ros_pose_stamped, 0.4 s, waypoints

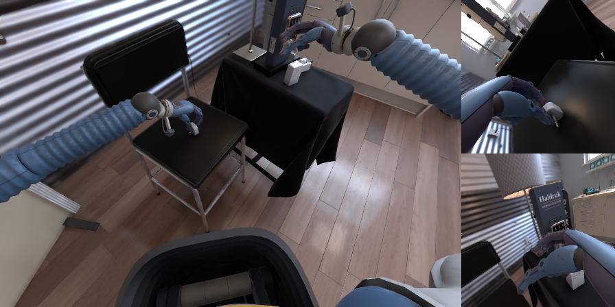R 726 -307 966, 35 80 -48, 93 -35 10, 71, tips 15 -2 142, 24 84 142, 6 85 142, -9 32 70. L 731 24 654, 18 -16 -97, -49 84 -23, 28, tips 14 -22 145, 24 -66 142, 6 -64 142, -10 -36 58. Camera 144 -17 1249, 57 -13 -81, -18 -98 3
right_pose: {position: {x: 0.7257, y: -0.3070, z: 0.9658}, orientation: {x: -0.694, y: -0.511, z: -0.441, w: 0.251}}
right_gripper: {position: 0.0712}
right_thumb: {thumb_x: 0.0153, thumb_y: -0.0017, thumb_z: 0.1424}
right_index: {index_x: 0.0239, index_y: 0.0844, index_z: 0.1420}
right_middle: {middle_x: 0.0060, middle_y: 0.0846, middle_z: 0.1423}
right_ring: {ring_x: -0.0086, ring_y: 0.0316, ring_z: 0.0704}
left_pose: {position: {x: 0.7313, y: 0.0238, z: 0.6537}, orientation: {x: -0.266, y: 0.956, z: -0.104, w: 0.067}}
left_gripper: {position: 0.0281}
left_thumb: {thumb_x: 0.0143, thumb_y: -0.0221, thumb_z: 0.1449}
left_index: {index_x: 0.0244, index_y: -0.0664, index_z: 0.1419}
left_middle: {middle_x: 0.0059, middle_y: -0.0642, middle_z: 0.1421}
left_ring: {ring_x: -0.0096, ring_y: -0.0360, ring_z: 0.0584}

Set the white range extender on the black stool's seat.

right_pose: {position: {x: 0.7256, y: -0.3069, z: 0.9659}, orientation: {x: -0.694, y: -0.511, z: -0.441, w: 0.251}}
right_gripper: {position: 0.0713}
right_thumb: {thumb_x: 0.0151, thumb_y: -0.0022, thumb_z: 0.1420}
right_index: {index_x: 0.0238, index_y: 0.0845, index_z: 0.1418}
right_middle: {middle_x: 0.0059, middle_y: 0.0848, middle_z: 0.1421}
right_ring: {ring_x: -0.0086, ring_y: 0.0317, ring_z: 0.0704}
left_pose: {position: {x: 0.7289, y: 0.0276, z: 0.6892}, orientation: {x: -0.266, y: 0.956, z: -0.104, w: 0.068}}
left_gripper: {position: 0.0429}
left_thumb: {thumb_x: 0.0149, thumb_y: -0.0126, thumb_z: 0.1445}
left_index: {index_x: 0.0239, index_y: -0.0699, index_z: 0.1421}
left_middle: {middle_x: 0.0058, middle_y: -0.0708, middle_z: 0.1424}
left_ring: {ring_x: -0.0084, ring_y: -0.0320, ring_z: 0.0686}
